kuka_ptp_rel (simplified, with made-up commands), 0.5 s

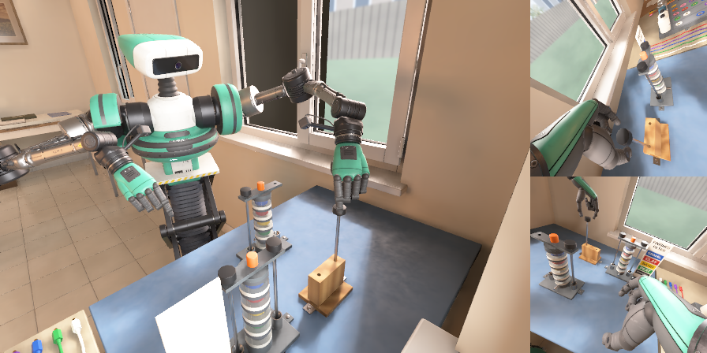R joints 69 65 -58 134 70 -63 54, 416 -87 234, -10 31 -94, 94 34 1, 49, tips 15 3 124, 15 90 125, 6 44 75, -10 40 66, -22 39 59. L joints -54 133 51 68 130 -49 -27, 649 300 264, -1 0 -100, -84 54 0, 28, tips 15 -17 125, 15 -76 125, 6 -44 74, -10 -40 66, -22 -39 60. Torso joints 244. Base. Camera 1095 -56 583, -85 33 -41, 38 92 -5

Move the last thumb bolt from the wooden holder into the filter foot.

L: PTP_REL {A1 -0.80, A2 -0.25, A3 -0.28, A4 0.43, A5 -0.19, A6 1.22, A7 0.05}
L: GRIP(0.9)
L: SET_thumb({thumb_x -0.6, thumb_y -13.2, thumb_z 0.0})
L: SET_index({index_x 0.0, index_y 14.3, index_z 0.0})
